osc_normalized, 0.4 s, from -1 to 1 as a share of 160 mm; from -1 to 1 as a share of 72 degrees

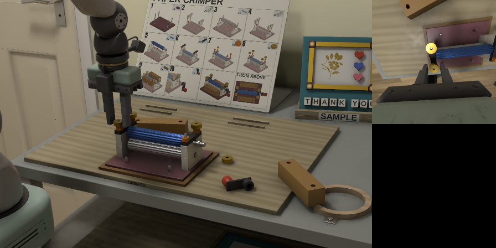R 369 -86 111, 0 0 -100, -2 -100 0, 31. Camera -659 -831 611, 81 45 -38, 47 -88 -5

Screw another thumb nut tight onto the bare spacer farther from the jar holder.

[0.001, -0.002, -0.001, 0.000, 0.000, 0.551, 0.44]
